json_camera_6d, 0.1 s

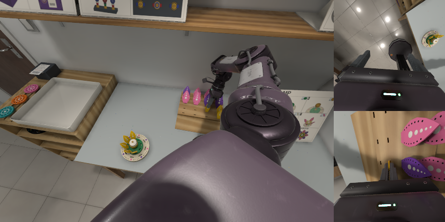R 269 -35 837, -25 82 52, 18 -48 86, 3. L -462 180 231, 0 59 80, 71 -57 42, 110. Base. Head -45 54. Camera 715, 0 -59 -81
{"right": {"position": [0.269, -0.035, 0.837], "rotation": [-0.950, -0.311, 0.027, 0.183, -0.483, 0.856], "gripper": 0.003}, "left": {"position": [-0.462, 0.180, 0.231], "rotation": [-0.708, -0.569, 0.419, 0.707, -0.569, 0.420], "gripper": 0.110}, "base": [0.000, 0.000, 0.000], "head": [-0.786, 0.934]}

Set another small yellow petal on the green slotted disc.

{"right": {"position": [0.269, -0.042, 0.829], "rotation": [-0.950, -0.311, 0.027, 0.183, -0.483, 0.856], "gripper": 0.000}, "left": {"position": [-0.462, 0.180, 0.231], "rotation": [-0.708, -0.569, 0.419, 0.707, -0.570, 0.419], "gripper": 0.110}, "base": [0.000, 0.000, 0.000], "head": [-0.785, 0.934]}
